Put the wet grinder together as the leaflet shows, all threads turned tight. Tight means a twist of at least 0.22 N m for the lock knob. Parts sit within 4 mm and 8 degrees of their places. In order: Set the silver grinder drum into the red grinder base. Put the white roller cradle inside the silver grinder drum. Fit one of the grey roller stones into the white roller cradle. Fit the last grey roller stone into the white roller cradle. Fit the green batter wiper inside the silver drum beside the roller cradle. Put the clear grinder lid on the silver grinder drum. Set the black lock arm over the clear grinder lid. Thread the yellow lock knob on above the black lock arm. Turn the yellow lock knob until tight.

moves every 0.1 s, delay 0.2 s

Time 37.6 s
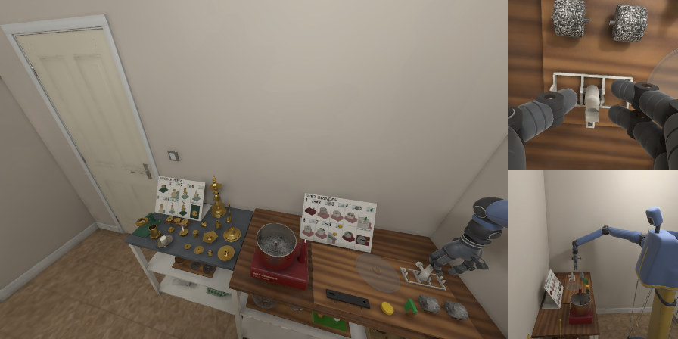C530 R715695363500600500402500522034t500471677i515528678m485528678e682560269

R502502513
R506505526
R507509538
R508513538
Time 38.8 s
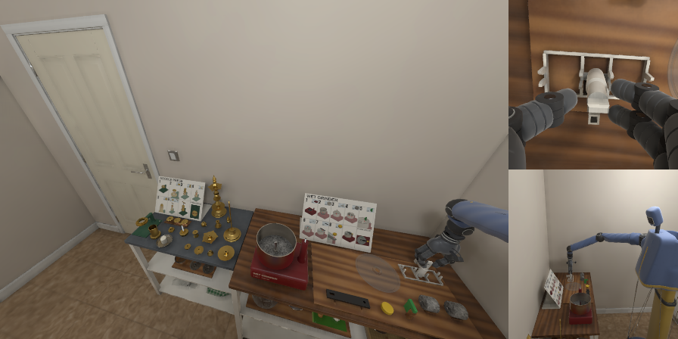C530 R720711380500600500402500522034t500471677i515528678m485528678e667577293

hold
R498498497
R498497497
R498488498e495498506
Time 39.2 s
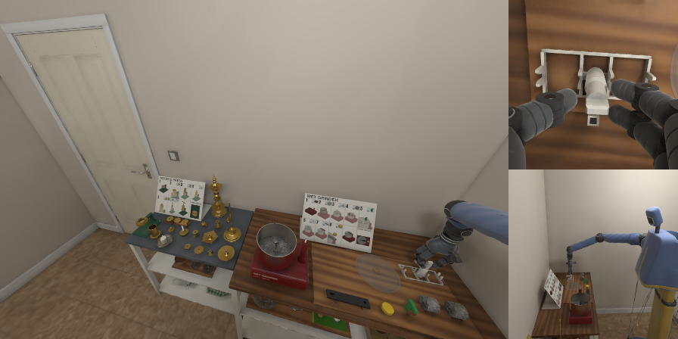C530 R720713380500600500402500522034t500471677i515528678m485528678e666579293

R498478499e498490505
R498469499
R498468498
R498467499
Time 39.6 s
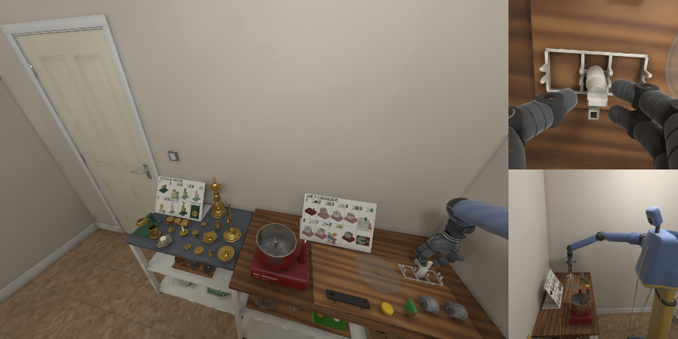C530 R720708380500600500402500522034t500471677i515528678m485528678e668575292

R498472498
R498483498
hold
hold
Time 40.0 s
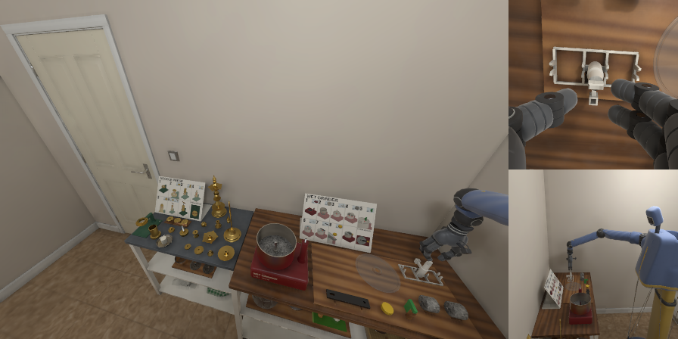C530 R720696380500600500402500522034t500471677i515528678m485528678e671566289

hold
hold
hold
R498497498
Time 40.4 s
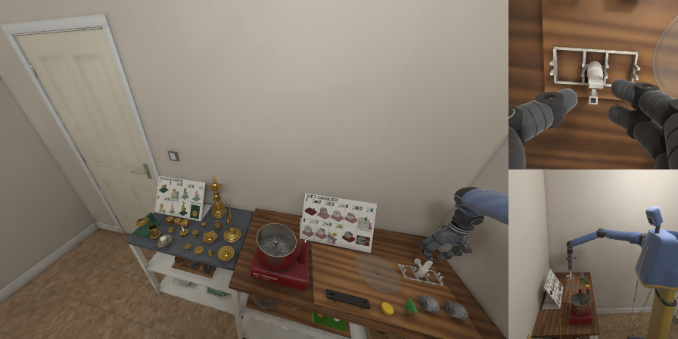C530 R720696380500600500402500522034t500471677i515528678m485528678e671566289

R498497498
R498497498
hold
hold
hold
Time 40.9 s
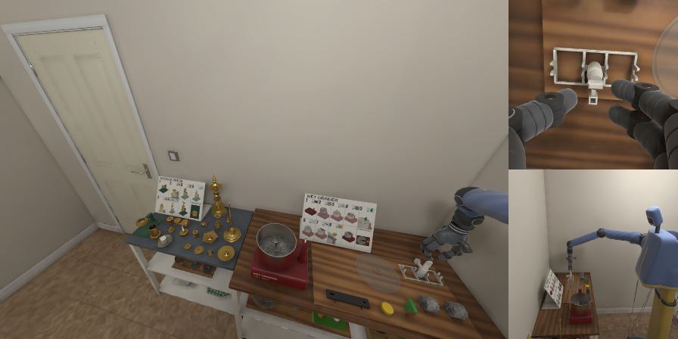C530 R720695379500600500402500522034t500471677i515528678m485528678e671565288

R498511498
R498523497
R498529498
R499526499
R498521499
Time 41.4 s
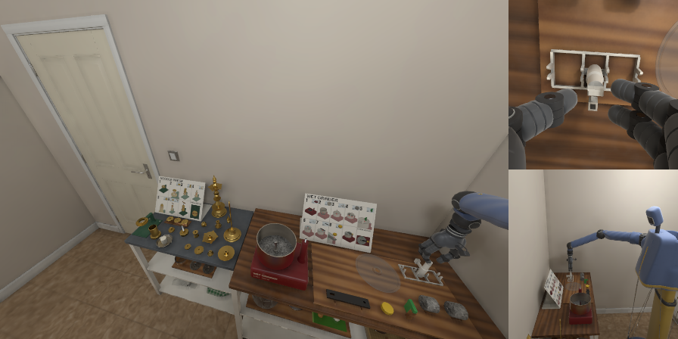C530 R720702379500600500402500522034t500471677i515528678m485528678e670569290

R498515498
R498510499
R498509498
R498505498
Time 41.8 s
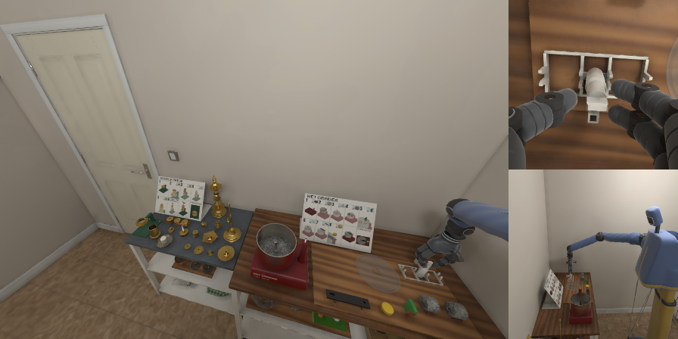C530 R720711379500600500402500522034t500471677i515528678m485528678e667576292

hold
hold
hold
Rt500505500i500496500m500496500
hold
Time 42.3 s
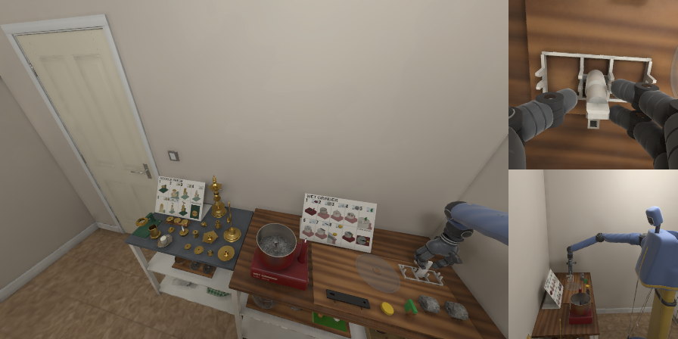C530 R720713379500600500402500522034t500471677i515528678m485528678e667578293

Rt500505500i500496500
Rt500505500i500496500m500496500
Rt500505500i500496500m500496500
Rt500505500i500496500m500496500
